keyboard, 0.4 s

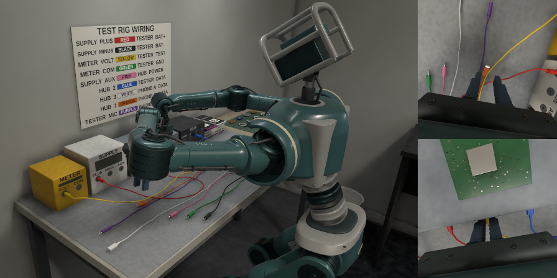R -176 551 1169, -14 99 10, 59 0 80, 9. L -184 537 920, -11 99 -13, -78 0 62, 27. Base. Camera 611, 2 38 92, 100 -4 0

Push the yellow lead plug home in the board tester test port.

R> d3 x9
